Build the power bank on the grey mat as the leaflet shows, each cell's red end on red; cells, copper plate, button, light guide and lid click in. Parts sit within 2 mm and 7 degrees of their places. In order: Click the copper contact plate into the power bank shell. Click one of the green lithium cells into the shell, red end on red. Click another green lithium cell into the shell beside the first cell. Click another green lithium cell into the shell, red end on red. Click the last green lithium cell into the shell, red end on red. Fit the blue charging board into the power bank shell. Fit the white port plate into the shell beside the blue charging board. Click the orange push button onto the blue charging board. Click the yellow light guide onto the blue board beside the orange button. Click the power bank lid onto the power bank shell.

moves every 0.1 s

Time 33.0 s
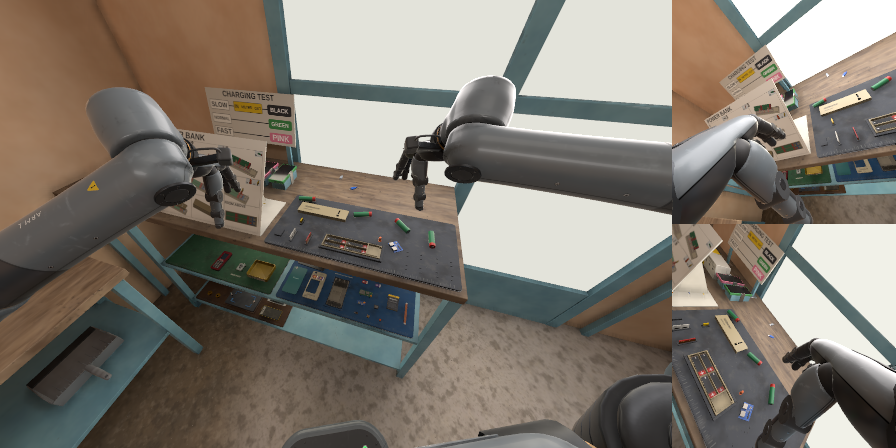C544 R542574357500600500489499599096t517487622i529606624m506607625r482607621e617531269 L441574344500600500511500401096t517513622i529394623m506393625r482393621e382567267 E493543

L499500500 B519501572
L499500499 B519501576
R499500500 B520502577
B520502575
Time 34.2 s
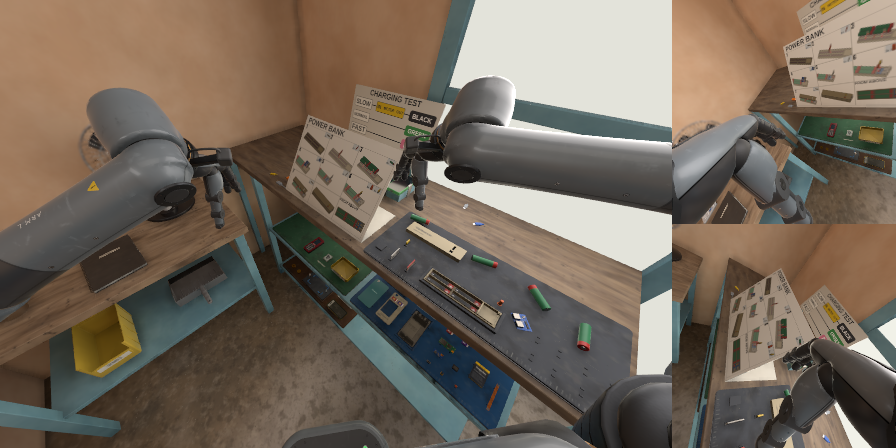C544 R543574357500600500489500599096t517487622i529606623m506607625r482607621e616531273 L442575344501600500511500401096t517513622i529394623m506393625r482393621e381567265 E493543

L502499499
R501499499
hold
hold
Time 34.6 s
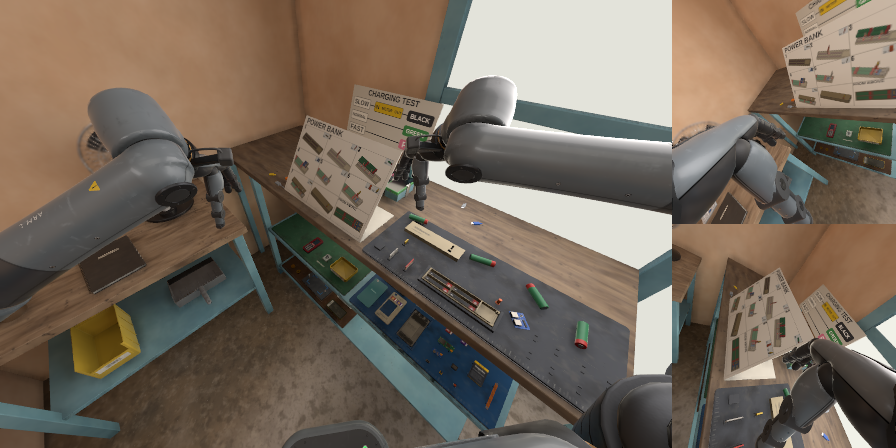C544 R543574357500600500489500599096t517487622i529606623m506607625r482607621e616531273 L442575344500600500511500401096t517513622i529394623m506393625r482393621e381567265 E493543

hold
hold
E499500
E484502
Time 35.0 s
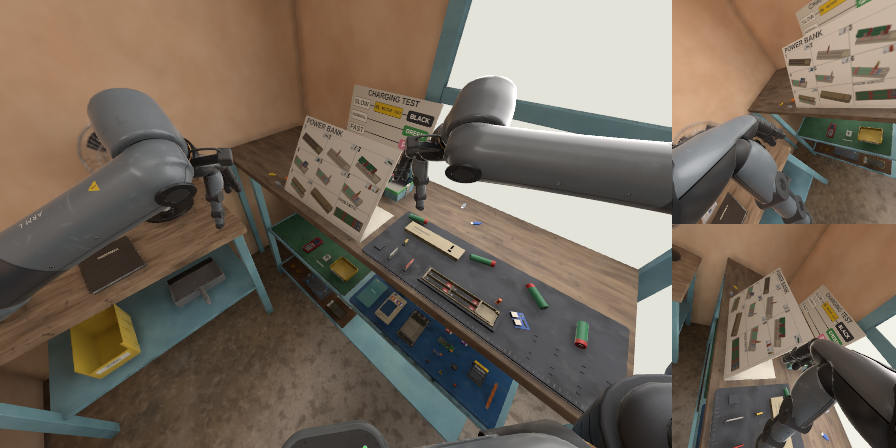C544 R542574357500600500488499599096t517487622i529606623m506607625r482607621e616531273 L441574343500600500512500401096t517513622i529394623m506393625r482393621e381567265 E493543

E455507
E421512
E396516
E387517
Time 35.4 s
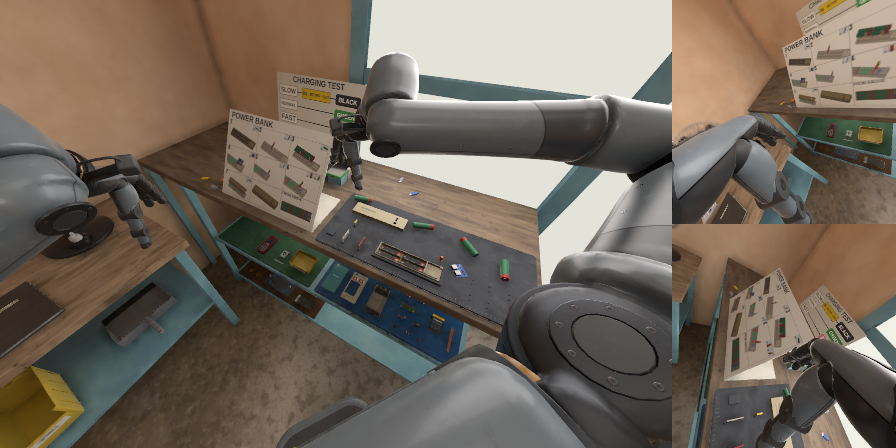C546 R498573365500600500457500590096t517487622i529606623m506607625r482607621e594530309 L407573319500600500543500410096t517513622i529394623m506393625r482393621e375566225 E474546

E399515
E429510
hold
hold
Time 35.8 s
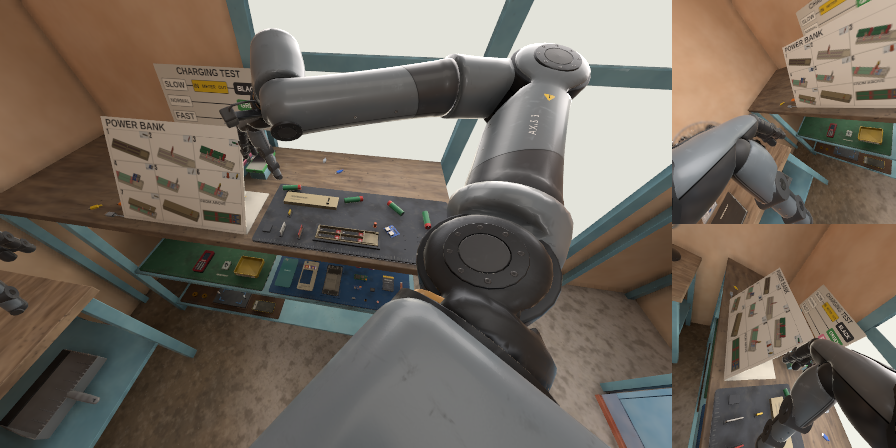C549 R457572358499600500432500573096t517487622i529606623m506607625r482607621e566529335 L384572288500600500568500427096t517513622i529394623m506393625r482393621e382565189 E456549

hold
hold
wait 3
R500498500 L500498500
R500494500e500494500 L500494500e500494500
